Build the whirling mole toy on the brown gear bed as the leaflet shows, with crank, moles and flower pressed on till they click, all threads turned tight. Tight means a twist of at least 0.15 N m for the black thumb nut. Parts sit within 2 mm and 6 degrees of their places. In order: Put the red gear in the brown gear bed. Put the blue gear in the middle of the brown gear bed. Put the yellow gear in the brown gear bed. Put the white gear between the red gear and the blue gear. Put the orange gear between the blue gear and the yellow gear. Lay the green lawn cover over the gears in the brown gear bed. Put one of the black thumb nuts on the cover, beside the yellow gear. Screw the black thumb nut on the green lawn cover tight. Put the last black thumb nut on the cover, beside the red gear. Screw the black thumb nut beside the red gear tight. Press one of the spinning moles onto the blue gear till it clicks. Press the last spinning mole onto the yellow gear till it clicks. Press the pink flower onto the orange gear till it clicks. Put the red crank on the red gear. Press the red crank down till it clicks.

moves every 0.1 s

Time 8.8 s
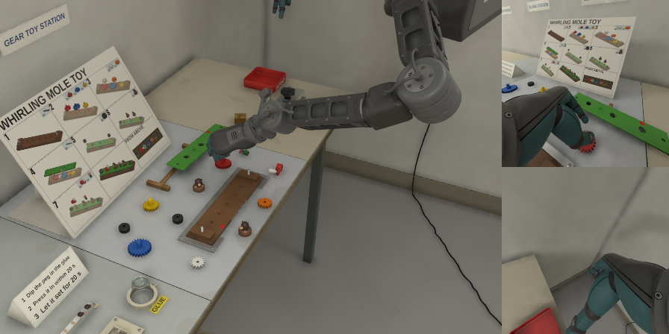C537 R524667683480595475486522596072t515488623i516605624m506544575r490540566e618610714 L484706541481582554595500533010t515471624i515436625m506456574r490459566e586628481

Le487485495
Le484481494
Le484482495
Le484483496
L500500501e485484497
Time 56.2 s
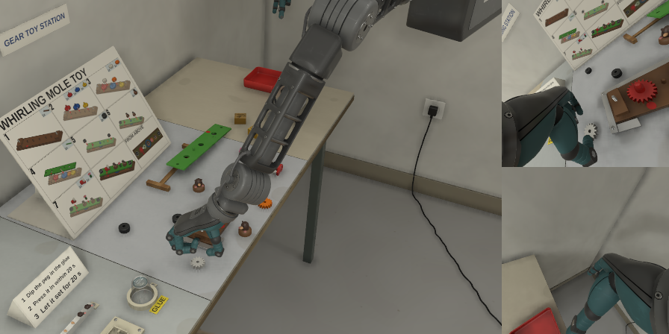C537 R524667683480595475486522596072t515488623i516605624m506544575r490540566e618610714 L475711452499599485599499484027t516483606i516424608m506457574r490459566e542594488

Le490498507
hold
L501500500e492499505
Le492499505
L501501499
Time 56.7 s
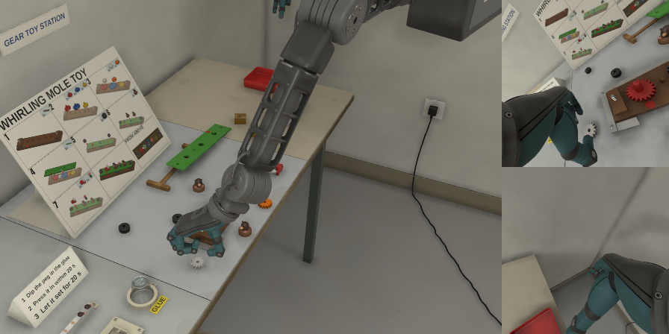C537 R524667683480595475486522596072t515488623i516605624m506544575r490540566e618610714 L475711452499599485599499484027t516483606i516424608m506457574r490459566e538593491

L500501500501500500500e494502504
L501502499501499500500e493502505
L502507498e493505506
L503511497
L503512497
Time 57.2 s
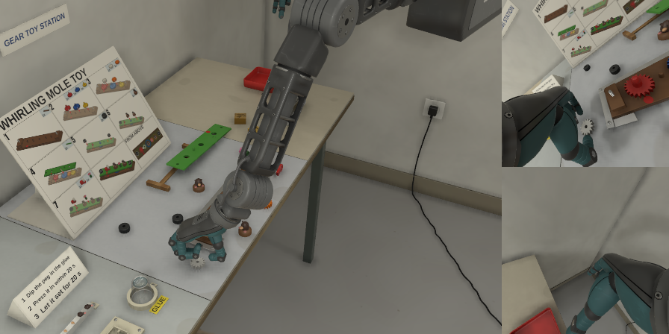C537 R524667683480595475486522596072t515488623i516605624m506544575r490540566e618610714 L475714451499599486599499484027t516483606i516424608m506457574r490459566e535596493

L502511498
L501510499
L500507500
L500504500
Li500499501
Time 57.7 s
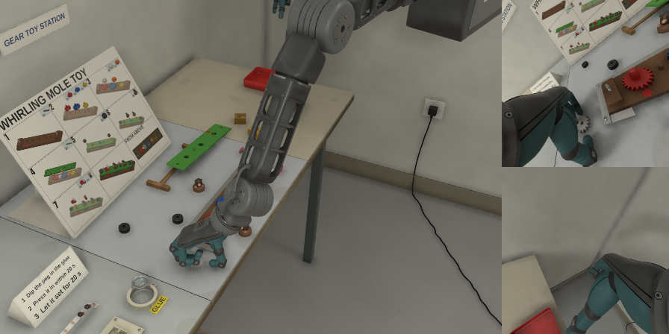C537 R524667683480595475486522596072t515488623i516605624m506544575r490540566e618610714 L475717451498599486599500484027t516483606i516425606m506457574r490459566e534600494

hold
Lt501495500i500504501
hold
hold
Lt500498500i500504501
Li500504501
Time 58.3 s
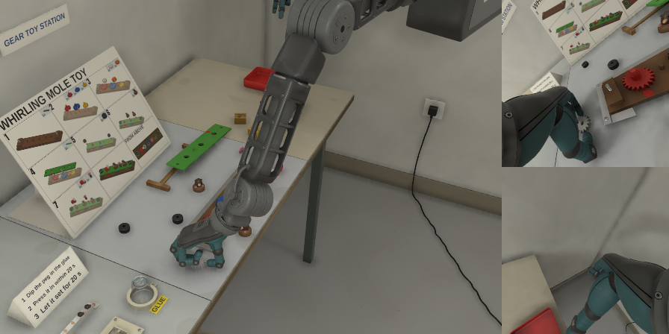C537 R524667683480595475486522596072t515488623i516605624m506544575r490540566e618610714 L475717451498599486599500484020t517478606i517429607m506457574r490459566e534600494

Li500504501
Lt500504500i501504501
Li501504501
Li501504501
Li500504501
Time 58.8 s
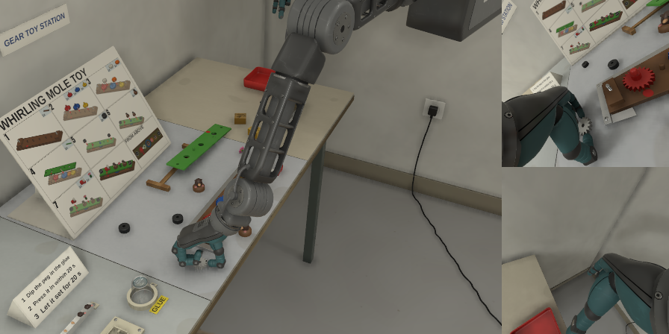C537 R524667683480595475486522596072t515488623i516605624m506544575r490540566e618610714 L475717451498599486599500484020t516481606i518434607m506457574r490459566e534600494

Li500504501
Li500504501
Li500504501
Li500504501
Lt500498500i500501500
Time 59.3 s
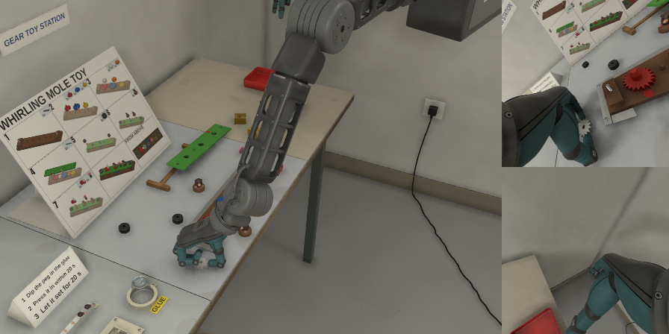C537 R524667683480595475486522596072t515488623i516605624m506544575r490540566e618610714 L475717451498599486599500484019t516481607i518438608m506457574r490459566e534600494

Lt500495499i500502499m501500498r500500498
Lt500494499i500503498m501500497r500500497
Li501505499
Lm500500497r500500497
Lm500500497r500500497
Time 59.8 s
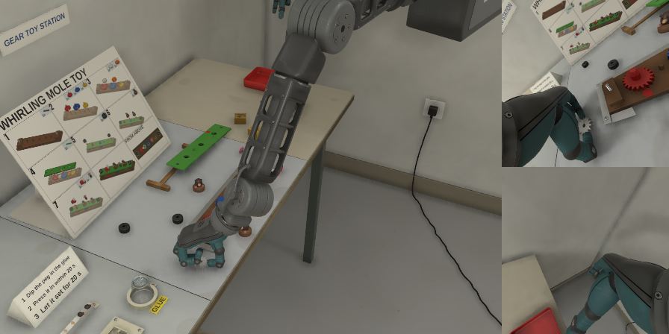C537 R524667683480595475486522596072t515488623i516605624m506544575r490540566e618610714 L475717451498599486599500484016t517478607i518437607m507457571r490459563e534600494

Lm500500497
Lm500500497r500500497
hold
L501499502m500500497r500499497
L502493504
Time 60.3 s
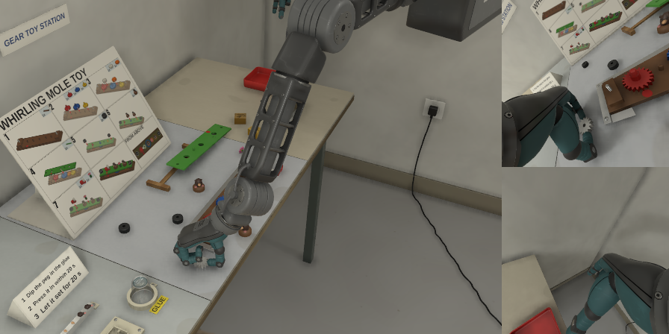C537 R524667683480595475486522596072t515488623i516605624m506544575r490540566e618610714 L476717451499599486599499484016t517477607i518437608m507457566r490459558e534599494

L501485505m500500497r500499498
L500479504499502500500
L500479505500503500500
L502482507500505500500i501506497m500499499r500499499
L503485510500505500500
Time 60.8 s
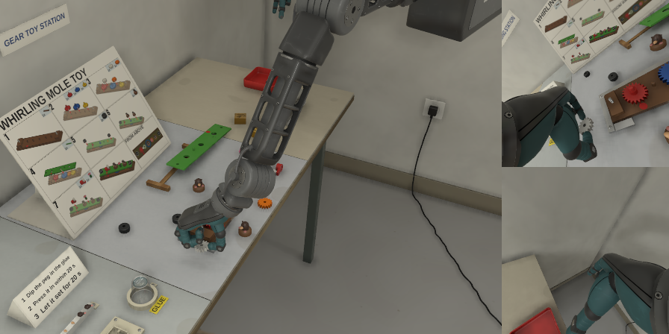C537 R524667683480595475486522596072t515488623i516605624m506544575r490540566e618610714 L476707454498599485598499479015t517477607i518437609m507456563r490458556e537589492

L502487512500506500500
L502490515501506500500
L503493517501506500500
L504495520500506500500
L505497524500507500500
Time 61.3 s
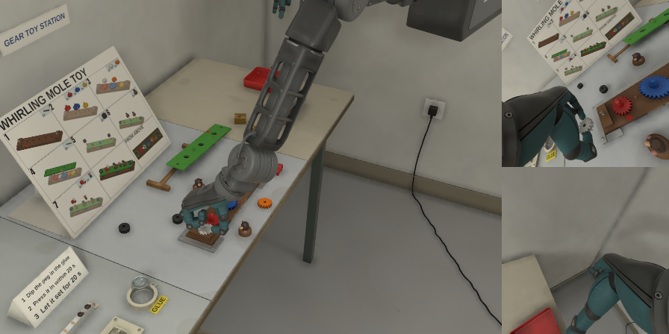C537 R524667683480595475486522596072t515488623i516605624m506544575r490540566e618610714 L478703463496599486595499469016t517477607i518437609m507456563r490457556e540582491

L506498530501509500500
L507500537501511500500
L507500539501512500500
L507500536501511500500
L506501530500510500500
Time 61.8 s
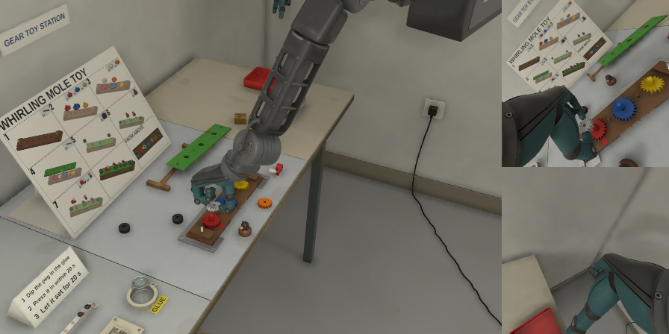C537 R524667683480595475486522596072t515488623i516605624m506544575r490540566e618610714 L481703481494599488587500451016t517477607i518437609m507456563r490457556e543577490

L505503525500508500500
L504505520500506500500
L503507515501505499500
L502510511501504499500
L501512507500503500500
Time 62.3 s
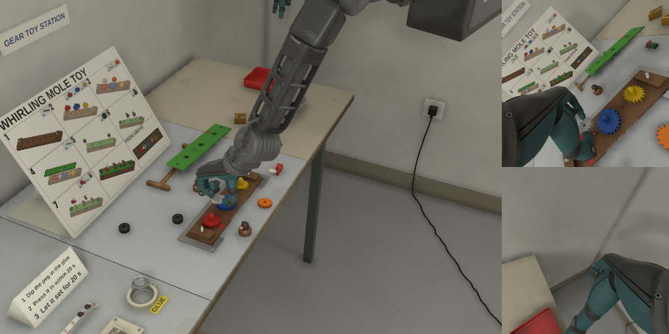C537 R524667683480595475486522596072t515488623i516605624m506544575r490540566e618610714 L483707490493599489582499443016t517477607i518437609m507456563r490457556e542578490

L501513503t499499499i501507496m500499499
L500514501500501500500
L500511500
hold
hold
